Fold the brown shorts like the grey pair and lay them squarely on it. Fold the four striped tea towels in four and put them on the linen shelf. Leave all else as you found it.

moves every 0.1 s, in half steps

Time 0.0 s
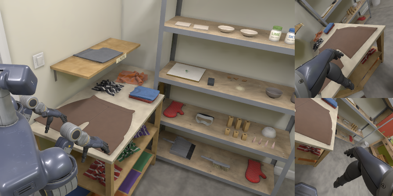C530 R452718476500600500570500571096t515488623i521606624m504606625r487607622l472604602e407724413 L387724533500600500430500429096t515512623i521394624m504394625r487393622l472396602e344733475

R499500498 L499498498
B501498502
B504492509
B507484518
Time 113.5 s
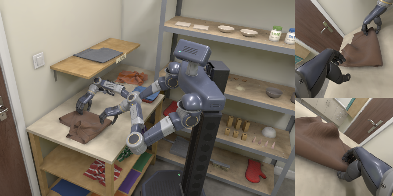C530 R406754619488598482445478420040t515519624i521574626m504575625r487575622l473578610e494721624 L455735569476597499597524504046t515483624i521423625m504423625r487422622l473420609e504712495

R498500494t500504500i500494500m500495500r500495500l500497500
R498500492t500504500i500494500m500495500r500495500l500497500
R498500492t500504500i500494500m500495500r500495500l500496500
Rt500504500i500494500m500495500r500495500
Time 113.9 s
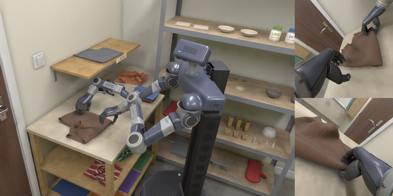C530 R405754618488598482445478420031t515523624i521568626m504569625r487569622l472574610e494721624 L455735569476597499597524504046t515483624i521423625m504423625r487422622l473420609e504712495

R501500496t500504500i500494500m500495500r500495500l500496500
Rt500505500i500493500m500495500r500495500l500496500
Rt500505500i500493499m500495500r500495500l500496500
Rt500505500i500493499m500495500r500495500l500495500
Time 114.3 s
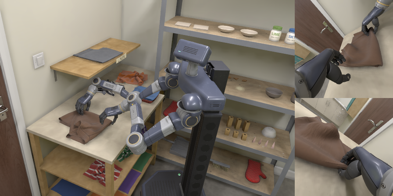C530 R405754617488598482445478420021t515526625i521562626m504564625r487563622l472570610e494721624 L455735569476597499597524504046t515483624i521423625m504423625r487422622l473420609e504712495

Rt500506500i500493499m500495500r500494500l500495500
Rt500506500i500494500m500495500r500494500l500494500
Rt500507500i500494500m500495500r500494500l500494500
Rt499508499i500493500m500494500r500494500l500494500
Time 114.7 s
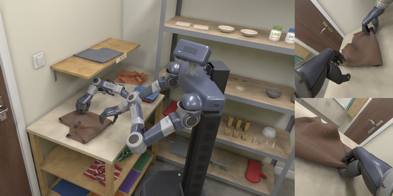C530 R405754617488597482445478420014t516529626i521557626m504559626r487557622l472563610e494720624 L455735569476597499597524504046t515483624i521423625m504423625r487422622l473420609e504712495

Rt499504499i500492499m500494500r500494499l500494500
Ri500491497m500493499r500493499l500494500
Ri500494499m500493499r500493499l500494500
Rm500493499l501494499
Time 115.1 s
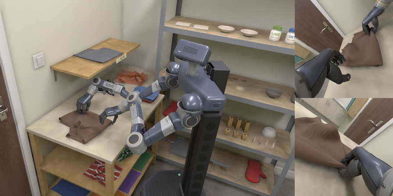C530 R405754617487597481445478420011t515527626i522552626m504554626r487550622l472556610e494720624 L455735569476597499597524504046t515483624i521423625m504423625r487422622l473420609e504712495

R502504501i499498499m500493499l501494499
Rt501513497i499495498m500497498l501495500
Rt502528491i498487495m501494496l500497500
Rt504541483i498480491m501490494
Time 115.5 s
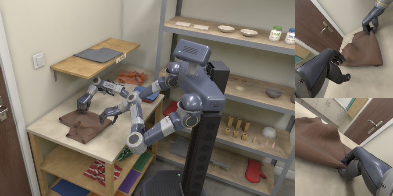C530 R405754617487597481445478420007t515529625i521552626m504552626r487548622l473550609e494720624 L455735569476597499597524504046t515483624i521423625m504423625r487422622l473420609e504712495

Rt505543480i498478490m501489494
Rt505541480i498478489
Rt505541480m500488494
Ri498477489
